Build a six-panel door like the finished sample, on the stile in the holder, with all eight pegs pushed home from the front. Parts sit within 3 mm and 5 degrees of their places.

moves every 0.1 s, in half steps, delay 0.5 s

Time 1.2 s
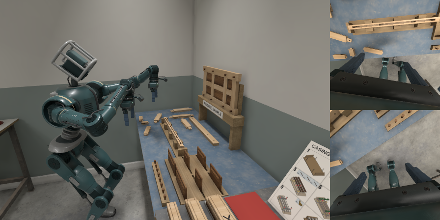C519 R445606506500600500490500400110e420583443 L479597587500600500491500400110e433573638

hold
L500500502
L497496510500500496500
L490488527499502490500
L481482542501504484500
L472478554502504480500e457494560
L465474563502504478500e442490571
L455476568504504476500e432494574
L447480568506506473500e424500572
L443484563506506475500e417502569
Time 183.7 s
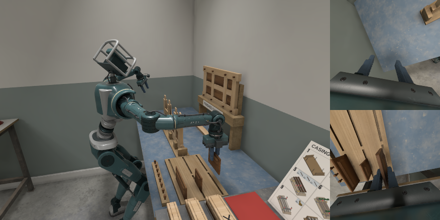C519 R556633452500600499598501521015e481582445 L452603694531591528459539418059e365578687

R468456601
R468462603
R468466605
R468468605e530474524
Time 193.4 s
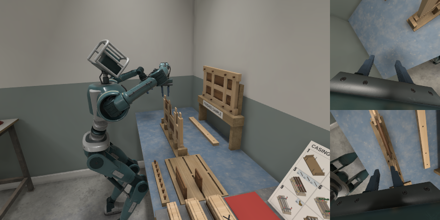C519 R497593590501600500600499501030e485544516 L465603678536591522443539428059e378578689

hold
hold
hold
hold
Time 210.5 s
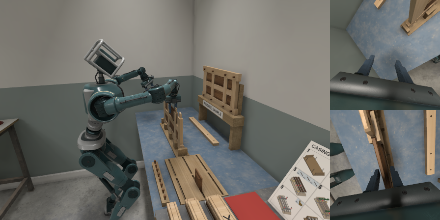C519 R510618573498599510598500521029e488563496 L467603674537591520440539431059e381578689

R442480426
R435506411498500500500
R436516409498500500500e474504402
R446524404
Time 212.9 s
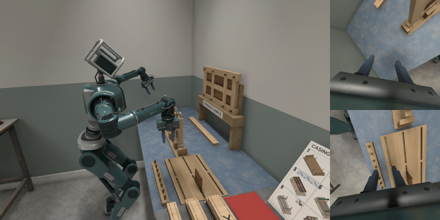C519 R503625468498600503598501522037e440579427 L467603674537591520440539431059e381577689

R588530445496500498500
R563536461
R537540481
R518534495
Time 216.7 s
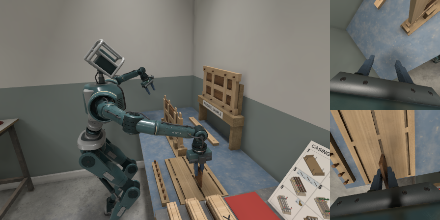C519 R536648440500600499598500522015e462580440 L467603674537591520440539431059e381578689

hold
R500486502
R500468504
R498444506
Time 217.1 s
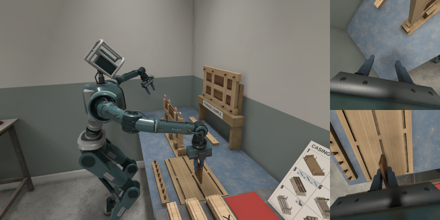C519 R536646440500600499598500522015e462579440 L467603674537591520440539431059e381578689

R499426508
R497406512
R497394514e500462504
R497388516
R498386522
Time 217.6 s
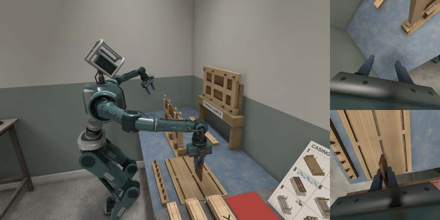C519 R536639441500600499598500522015e461578440 L467603674537591520440539431059e381578689

R495392535
R492398547
R489412567
R489426581e514466521
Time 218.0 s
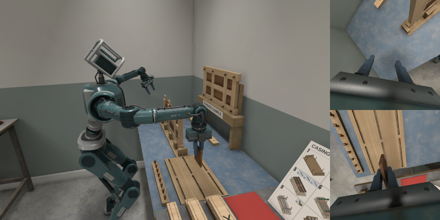C519 R536618444500600499598500522015e461571440 L467603674537591520440539431059e381578689

R488442595e510468521
R486456603
R483470608
R483480614
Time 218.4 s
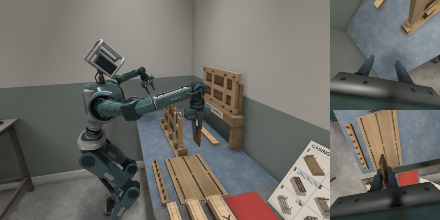C519 R534597453500600499598500521015e463564443 L467603674537591520440539431059e381578689

R483490614e521484530
R485494614502500500500e523482536
R485496614e525484540
R483498614e528486546
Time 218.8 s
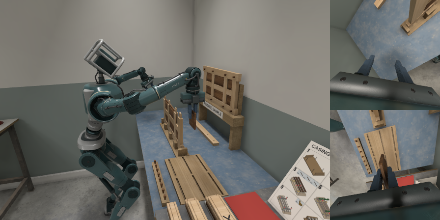C519 R531587475500600499598500521015e466559448 L467603674537591520440539431059e381578689

R483496614e528482552
R483494614e529482560
R483492614e527482566
R485490610e524482568
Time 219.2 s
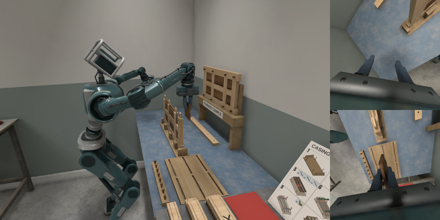C519 R528585499500600499598500521015e471555456 L467603674537591520440539431059e381578689

R487482591e517480563
R490480569
R493494539
R499510514
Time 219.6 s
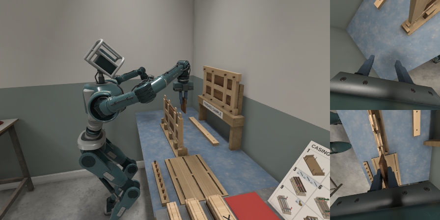C519 R524584523500600499598500521015e477552468 L467603674537591520440539431059e381578689

R500514502
R500510500
R500504500
hold
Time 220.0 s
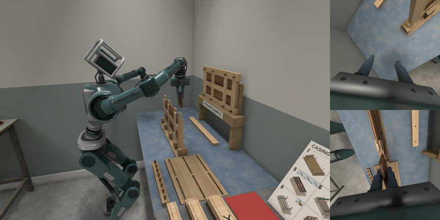C519 R522581538500600500598500521015e480548479 L467603674537591520440539431059e381578689

hold
hold
R500500500
hold
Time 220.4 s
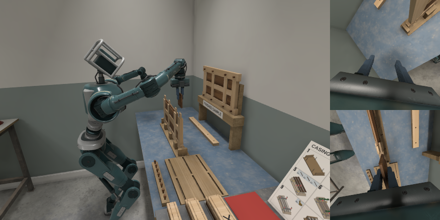C519 R522584538500600500598500521015e480550479 L467603674537591520440539431059e381578689

hold
R486512497
R475524494
R481524493500502502500
R494516496
R498518500
R500526500
R500536500
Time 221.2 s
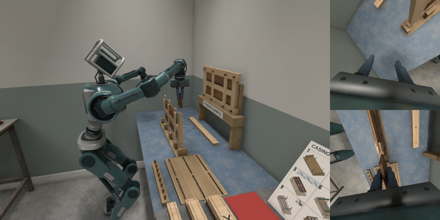C519 R520585538500600500598500521015e480551476 L467603674537591520440539431059e381578689

R500540500
R500534500e499508492
R500522500
R500514500
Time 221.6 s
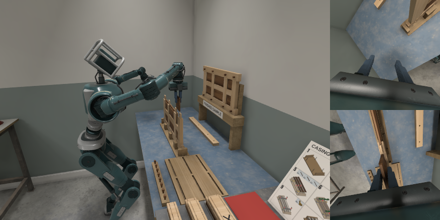C519 R518590537500600500598501520015e480553475 L467603674537591520440539431059e381578689

R500514500
R500510500
hold
R500500500
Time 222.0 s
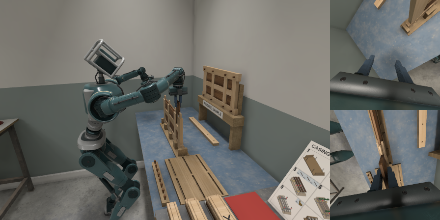C519 R518597537499600500598501520015e481555473 L467603674537591520440539431059e381578689

hold
R500502500
R500512500
R500528500
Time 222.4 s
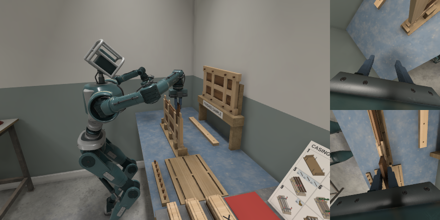C519 R518600537500600500598501521015e481556473 L467603674537591520440539431059e381578689

R500562500
R500586500
R500570500
R502534500
R500512500
R500512500e500498500
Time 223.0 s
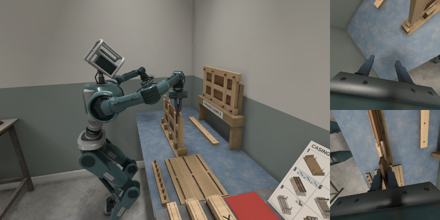C519 R518604537500600500598500521015e481559472 L467603674537591520440539431059e381578689

R500512500
R500510502
R500508500
hold
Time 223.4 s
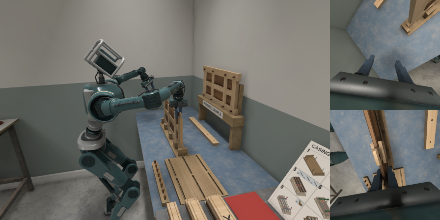C519 R518616537499600500598501521015e482564471 L467603674537591520440539431059e381578689

hold
R500504500500500500515
R500502500
hold
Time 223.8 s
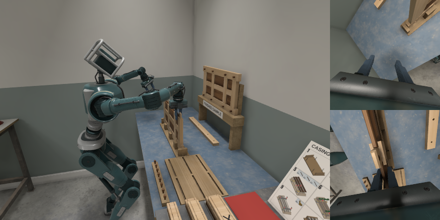C519 R518618537500600499598500521015e482564471 L467603674537591520440539431059e381578689

hold
hold
hold
hold
R500474500
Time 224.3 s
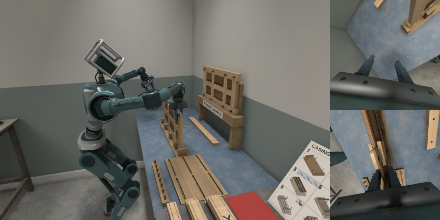C519 R518618537500600499598500521030e482564471 L467603674537591520440539431059e381578689

R500446500
R500420500500502498500
R500406498500504498500e488458505
R497398490500510494500e484452501
R490404481501516488500e477456486
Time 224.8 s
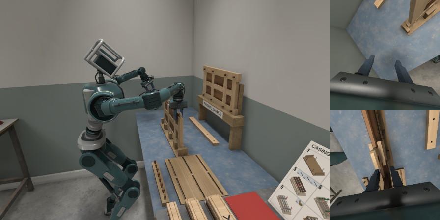C519 R518616537500600500598500521030e482563471 L467603674537591520440539431059e381578689

R483428461501522482500
R473454442502528480500
R466474429502530480500
R464488423504528480500
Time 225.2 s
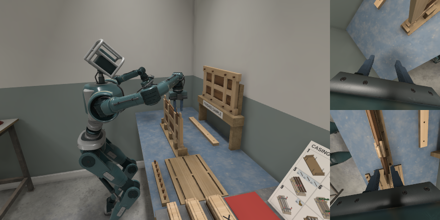C519 R518595536503600500599497515030e480555472 L467603674537591520440539431059e381578689

R463498421504528480500
R461504419506528479500
R464516425507528481500e436532423
R468528432507526481500
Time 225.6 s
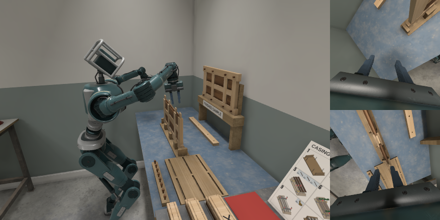C519 R513586525516599499599484498030e472551460 L467603674537591520440539431059e381578689

R478546452507522483500
R487556469507518485500
R495548484505514490500
R497530492504510494500
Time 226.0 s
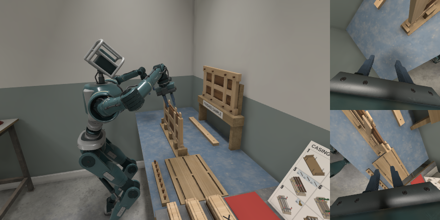C519 R505587509531595499593470478030e460557443 L467603674537591520440539431059e381578689

R498514498
hold
hold
hold
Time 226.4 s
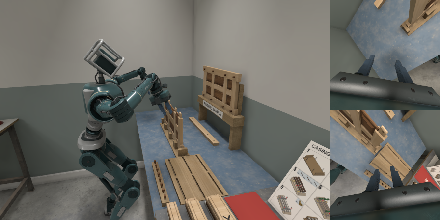C519 R502597501541591499585461464030e451565435 L467603674537591520440539431059e381578689

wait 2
B501503493
B501509480
B502516464
B502521451
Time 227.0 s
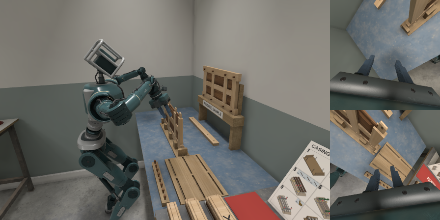C519 R502599501542591499583461462030e451566434 L467603674537591520440539431059e381578689

B503526439
B504530431
B505532426
B505532425
B505532425
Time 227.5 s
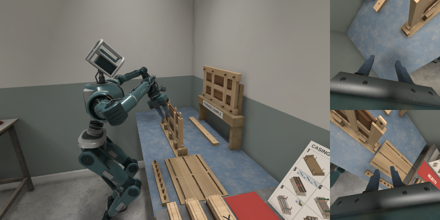C519 R497599497542591496581461456030e439566435 L475603672538591517435539435059e393578695

B504530430
B504526437
B503522448
B502517460
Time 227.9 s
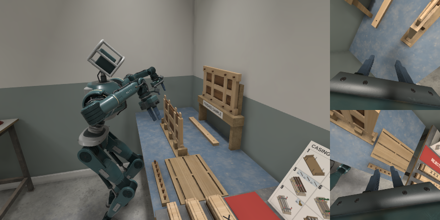C519 R483598489540591487570461440030e412566440 L497603665541591509423539450059e422578704

B501511474
hold
hold
hold
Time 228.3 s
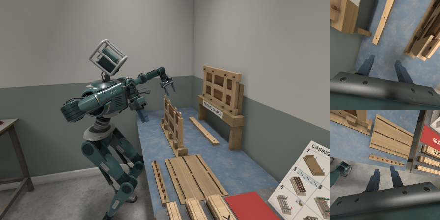C519 R468598484537591479557460428030e390566448 L516603653542591501415539466059e449578706

hold
hold
hold
L513518489498502502500
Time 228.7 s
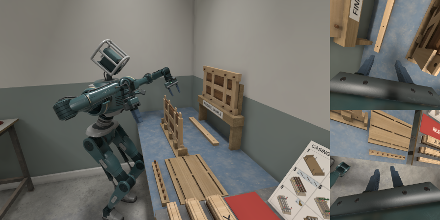C519 R463599483536591477552461424030e385566451 L522603649542591498413539471059e456578706

L530538477494504502500
L545558464492506505500
L555566457490506505500
L559572455490506505500
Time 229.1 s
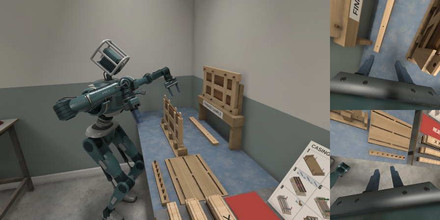C519 R463599483536591477552461424030e385566451 L522603649542591498413539471059e456578706

L560574453490506505500
L558574453490506505500
L560574453490506505500
L560574453490506505500
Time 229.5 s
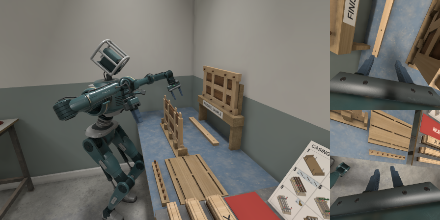C519 R463599483536591477552461424030e385566451 L530614642539592492411535473059e462579703

L560572453490506505500e550518452
L558572453490506505500
L560572453490506505500
L561574455490506505500
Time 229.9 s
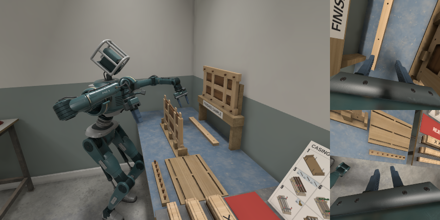C519 R463599483536591477552461424030e385566451 L543630632534593484408529474059e472582695

L561570461490506503500
L554558476492504501500
L546542492496502500500
L532524499
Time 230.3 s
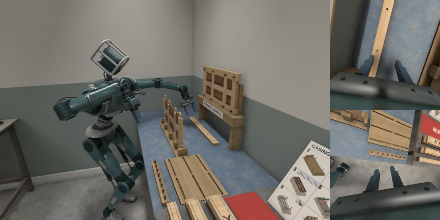C519 R463599483536591477552461424030e385566451 L555645623529593477406524477059e482587684

L518512503
L508504501
hold
hold
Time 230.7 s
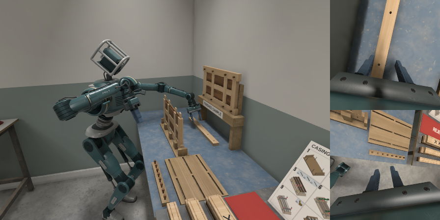C519 R463599483536591477552461424030e385566451 L566658618526592471404520479059e489594673

L500500500
hold
hold
L500514498
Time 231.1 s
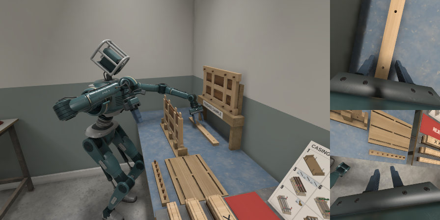C519 R463599483536591477552461424030e385566451 L569659618526592471404521479059e490595670

L500530498
L504544500500502500500
L508546501498502500497
L508536499498500500507
L506522500500500498514e503504490
L502510500
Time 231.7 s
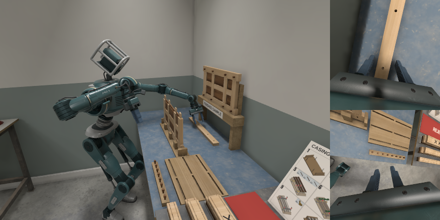C519 R463599483536591477552461424030e385566451 L569662618526592471404521479059e490596670

L500504502500500500492
L500502502
L500500500500500500460
L500500500500500500460
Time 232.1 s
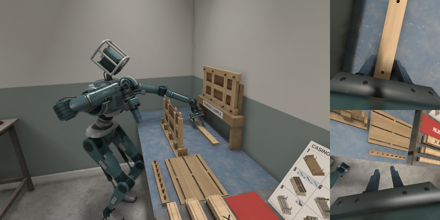C519 R463598483536591477552461424030e385566451 L570670618526592470404520479064e491600667

L500500500500500500460
L500500500500500500460
L500500500500500500460
L500500500500500500460
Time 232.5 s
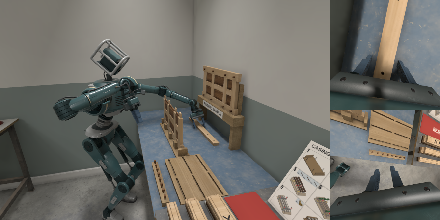C519 R463599483536591477552461424030e385566451 L570670618526592470404520480070e491599666

L500500502502500500490
L500500502502500500490
L500498500500500500490
L496486500
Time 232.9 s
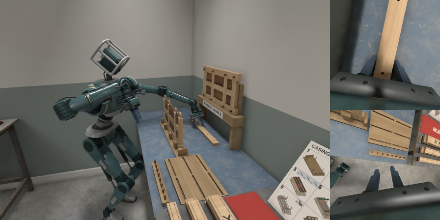C519 R463599483536591477552461424030e385566451 L570670618526592470404520480047e491599666

L492468499
L488448497
L486436495500500498490
L488446497500500498490
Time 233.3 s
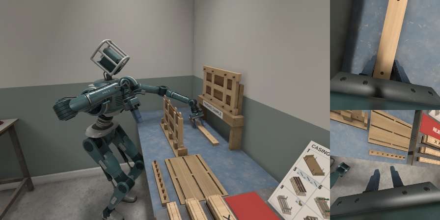C519 R463599483536591477552461424030e385566451 L570670618526592471404520479047e491599666

L492466497498500500490
L498486498
hold
L500498500
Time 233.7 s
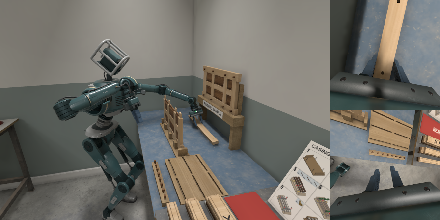C519 R463599483535591477552461424030e385566451 L568662617526592471404521479045e490595671

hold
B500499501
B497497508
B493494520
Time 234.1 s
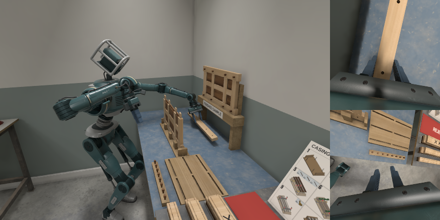C519 R463599483535591477552461424030e385566451 L567657617526592471404521479045e489594672

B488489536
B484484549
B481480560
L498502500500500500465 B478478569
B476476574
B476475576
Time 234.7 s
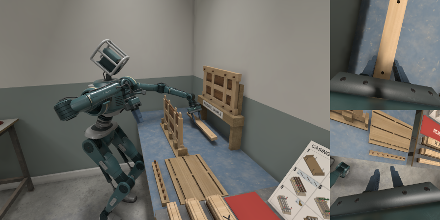C519 R465599484536591479555461426030e389566450 L563657623527592472405520476045e482594676

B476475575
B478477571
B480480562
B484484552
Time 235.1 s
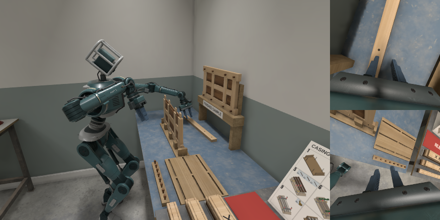C519 R472599494540591486567461438030e405566445 L543657647532592477411521459026e451594685

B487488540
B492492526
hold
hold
